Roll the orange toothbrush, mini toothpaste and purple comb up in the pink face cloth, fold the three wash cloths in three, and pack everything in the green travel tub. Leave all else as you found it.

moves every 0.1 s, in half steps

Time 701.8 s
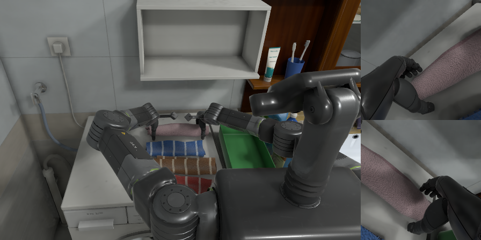C536 R530690501498599515484485598075t515502624i521593626m504592625r487592621l473594607e591632415 L476690497499599515508515401075t515498625i521409626m504409626r487408622l473408608e455615397

Ri500496500m500495500r500495500 Lt500496500r500504500
Rt500505500i500496500m500495500r500495500l500497501 Lt500496500i500504500m500505500r500504500l500505500
Rt500505500i500496500m500495500r500495500l500493501 Lt500496500m500505500r500505500
Rt500505500i500496500m500495500r500495500 Lt500496500i500504500m500505500l500503500
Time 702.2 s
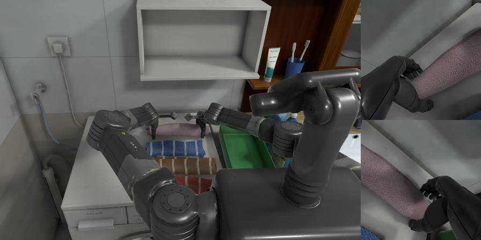C536 R530690501498599515484485598064t515508624i521588626m504586625r487586621l473587609e591632415 L476690497499599515508515401065t515494625i521413626m504415626r487413622l473415609e455615397

Rt500505500i500496500m500495500r500495500l500495500 Lt500496500i500504500m500505500r500505500l499504500
Rt500504500i500496500m500495500r500495500l500496500 Lt500496500i500504500m500505500r500505500l500505500
Rt500504500i500496500m500495500r500495500l500495500 Lt500496500i500504500m500505500r500505500
Rt500504500i500496500m500495500r500495500l500495500 Lt500496500i500504500m500505500r500505500l500504500
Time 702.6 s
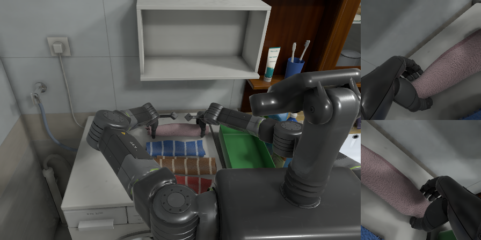C536 R530690501498599515484485598054t515513624i521583626m504580625r487580621l473581609e591632415 L476690497499599515508515401055t515489625i521418626m504421626r487419622l473420609e455615397

Rt500504500i500495500m500495500r500495500l500496500 Lt500496500i500505500m500506500r500505500l500505500
Rt500504500i500495500m500495500r500495500l500495500 Lt500496500i500505500m500506500r500505500l500505500
Rt500504500i500495500m500495500r500495500l500495500 Lt500496500i500505500m500506500r500505500l500505500
Rt500504500i500495500m500495500r500495500l500495500 Lt500496500i500506500m500506500r500505500l500505500
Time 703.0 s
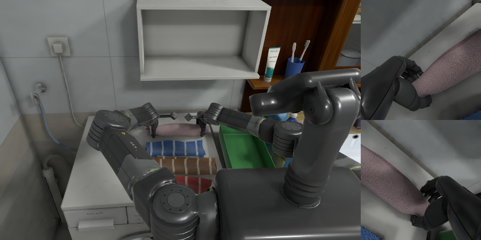C536 R530690501498599515484485598043t515517624i521577626m504574625r487574621l473575609e591632415 L476690497499599515508515401044t515485625i521423626m504428626r487425622l473426609e455615397

Rt500504500i500495500m500495500r500495500l500495500 Lt500495500i500506500m500506500r500505500l500505500
Rt500504500i500494500m500495500r500495500l500495500 Lt500495500i500506500m500506500r500506500l500505500
Rt500504500i500494500m500495500r500495500l500495500 Lt500495500i500506500m500506500r500506500l500505500
Rt500504500i500494500m500495500r500495500l500495500 L502498499t500495500i500506500m500506500r500506500l500505500
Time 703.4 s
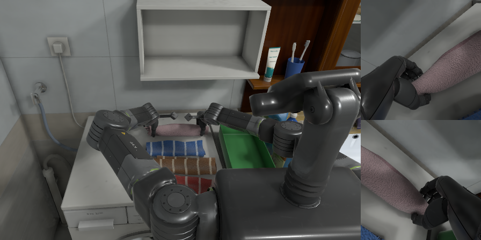C536 R530690501498599515484485597033t515521624i521571626m504568625r487568621l473569609e591632415 L476690497499599515508515401032t515480625i521431626m504434626r487432622l473432609e455615397

Rt500504500i500494500m500495500r500495500l500495500 Lt500495500i500506500m500506500r500506500l500505500e505498503
Rt500505500i500494500m500495500r500495500l500495500 Lt500494500i500506500m500506500r500506500l500505500
Rt500505500i500494500m500495500r500495500l500495500 Lt500494500i500506500m500507500r500506500l500505500
Rt500505500i500493500m500495500r500495500l500495500 Lt500494499i500507499m500507499r500506500l500505500
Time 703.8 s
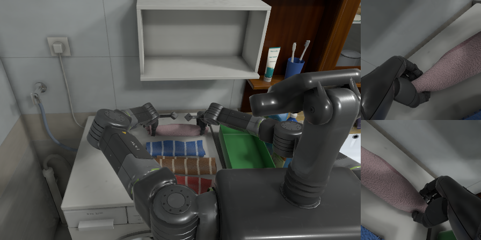C536 R530690501498599515484485597023t515526625i521565626m504562625r487562621l472563609e591632415 L476690497499599515508515401021t516475625i521437626m504441626r487439622l473438609e456614397

Rt500505500i500493499m500495500r500495500l500495500 Lt499493500i500507500m500507499r500506500l500505500
Rt500506500i500492499m500495500r500495500l500495500 Lt499493500i500507500m500507499r500506500l500505500
Rt500506500i500492499m500495500r500495500l500495500 Li500506500m500507500r500506500l500505500
Rt500507500m500495500r500495500l500495500 Lt500498499i500509499m500507499r500506500l500505500
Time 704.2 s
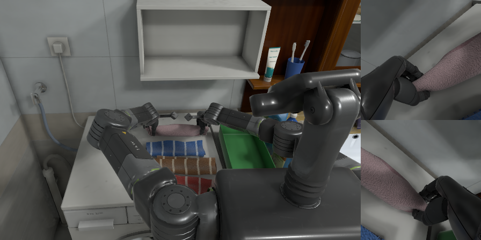C536 R530690501498599515484484597015t515529625i521559626m504557626r487556622l472557609e591632415 L476690497499599515508515401014t515473626i521443627m503446627r487446622l473444609e456614397

Rt500508499i500493499m500494499r500495500l500495500 Li500509499m501508499r500506499l500505500
Rt500504499i500497499m500494499r500495500l500494500 Li500509498m501503498r500506499l500505500
Rm500493499r500495500l500494500 Lt500491498i499505498m501504498l500505500
Rr500495500 Lt500484497i499506498m500504497
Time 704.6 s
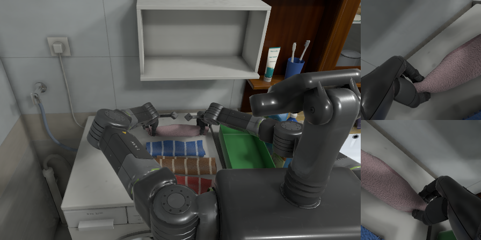C536 R530690501498599515484485597012t516528625i521559626m504553626r487550622l472550610e591632415 L476690497499599515508515401012t516476625i521449626m504448626r487453621l472450609e456614397

Rm500493499r500496500 L501500496t501478495i499507497m500506497
Rt499509498i500496499m501498499r500499500l501501500 Lt501478495i499508497
Rt500515497i499493498m501497498 Lt501479495m501507497
Rt500521494i499490497m501495497l500501500 Li499509497
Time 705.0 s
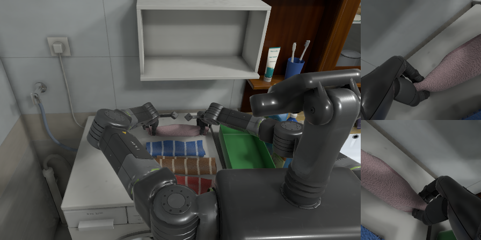C536 R530690501498599515484485597010t516530625i521558626m504553626r487548622l473550609e591632415 L476690497499599515508515401009t516472625i521448626m504448627r487453621l472451609e456614397

Rt501521494 Lt501480495m501508497
Ri500489497r500499500l500499500 Lt501480494i500510496
Rt501519494 Lt501480494
Rm500493497 Li499511496
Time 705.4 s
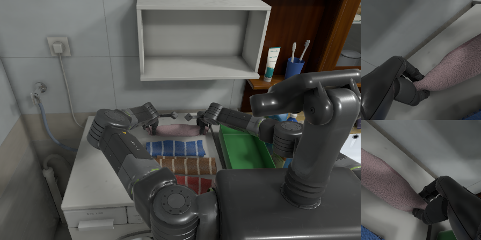C536 R530690501498599515484485597008t516531625i522557626m504553626r487548622l472549609e591632415 L476690497499599515508515401008t516471625i522448626m504448627r487453621l472451609e456614397

Ri499490496
hold
R502500499m501493497
hold
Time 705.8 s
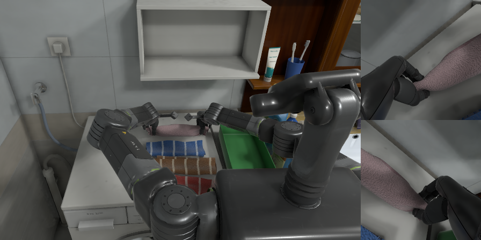C536 R530690501498599515484485597008t516531625i522557626m504553626r487548622l473549609e591632415 L476690497499599515508515401008t516471625i522448626m504448627r487453621l472451609e456614397

hold
L501504498
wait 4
R502500499
hold
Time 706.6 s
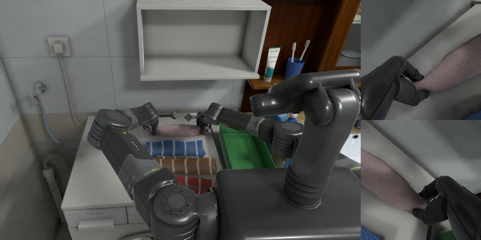C536 R530690501498599515484485597008t516531625i522557626m504553626r487548622l473549609e591632414 L476690497499599515508515401008t516471625i522448626m504448627r487453621l472451609e456614397

hold
hold
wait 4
R503492495 L500496494501500502500
R504484493 L500488492
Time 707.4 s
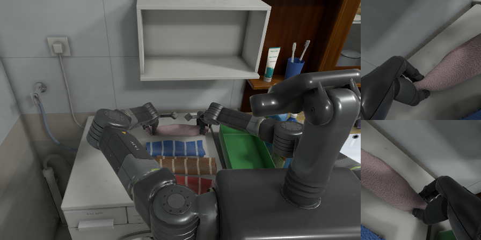C536 R530690501498599515484485597008t516532625i522557626m504553627r487548622l473549609e591632415 L476689497499599515508515401008t516471625i522448626m504448627r487453621l472451609e455614397

R505474489502500501500 L501478490501500502500
R504468485e524480510 L501468488
R504466485504500501500t501519494e522478510 L504464486503500503500
R504466486 L504466486503498503500
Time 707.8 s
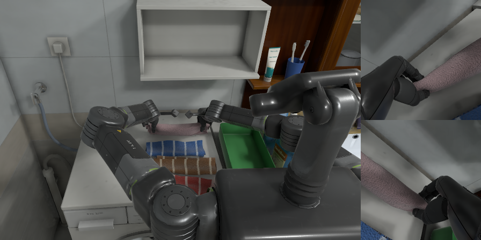C536 R530684498497598517484483597008t516532625i522557626m504553627r487548622l473549609e597628417 L476684495497599517508517402008t516471625i522448626m504448627r487453621l472451609e453611395

R503470488 L503470488
R504476491502500501500 L503476490501500502500
R502486492 L502486494
hold
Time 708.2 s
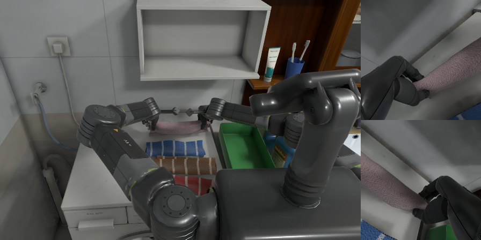C536 R531680497497598518484482597008t516532625i522557626m504553627r487548622l473549609e600626418 L476680494496598518508518402008t516471625i522448626m504448627r487453621l472451609e451609393

hold
hold
hold
R503494495 L502494494
R504492491 L502490492
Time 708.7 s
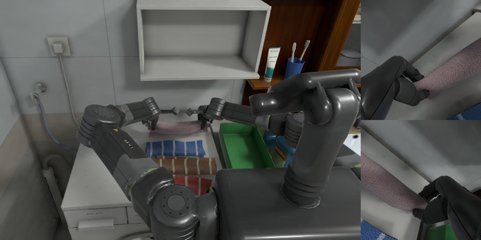C536 R531680497497598518484482597008t516532625i522557626m504553627r487548622l473549609e600626418 L476680493496598517508518402008t516471625i522448626m504448627r487453621l472451609e451609393

R504486485e510506501 L503484488502502501500
R506478479502502501500e516506502 L505480483
R507472473502504501500 L506474479502504501500
R509468467502506501500 L508468477502506501500e487480486
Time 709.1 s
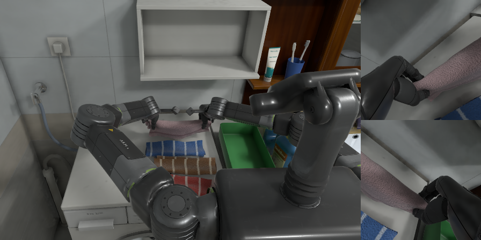C536 R531676493497598519486481597008t516532625i522557626m504553627r487548622l473549609e604626418 L477675490496598519505519402008t516471625i522448626m504448627r487453621l472451609e448607390

R511464457502508501500 L510462476501508502500
R514462452502510501500 L513462472501510502500
R515464448500512500500 L517464473499514502500
R517466449500514500500 L518466478499516502500
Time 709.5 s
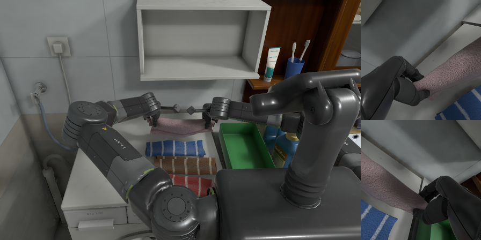C536 R534669483499598520494479598008t515532625i522557626m504553627r487548622l473549609e610622419 L479668485496598520497520402008t517471625i522447626m504448627r487453621l472451609e445602386

R520468445500516500500 L524466486501518502500
R527470443498520499500e514482502 L532468490501522502500
R532472440498524499500e512482501 L543470495501526502500
R534476441500528500500e510482501 L548474498499528502500
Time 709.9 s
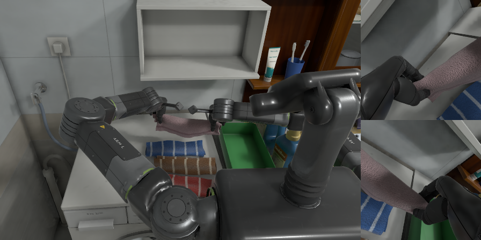C536 R540663471502598521509479597008t515532625i522557626m504553627r487548622l473549609e615619420 L486662484498598521480520404007t518470625i522447626m504449627r487453621l472451609e444599385

R533482444500526500500e504480501 L551482501499528502500
R532488446498526499500e508484500 L553486501501528502500
R536492449498524499500 L556492500501526502500
R537496452498522499500 L558494499501524502500e522498520
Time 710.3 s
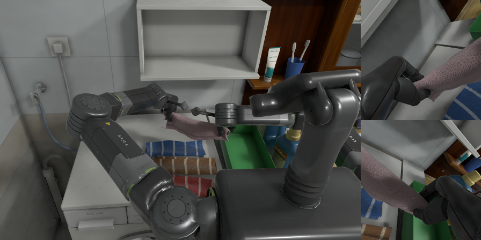C536 R547661460505598520527480594008t514532625i522557626m504553627r487548622l473549609e617616420 L498660485500598521462520410007t519470625i522447626m504449627r487453621l472451609e448597388

R539496454500522500500 L565494498501524502500e524498521
R540496457500522500500e511490499 L568496499501524502500e527502522
R540498459498522499500e511476499 L570498500501524502500e529508524
R539496461498520499500e511470499 L570496500502522501500e528510526
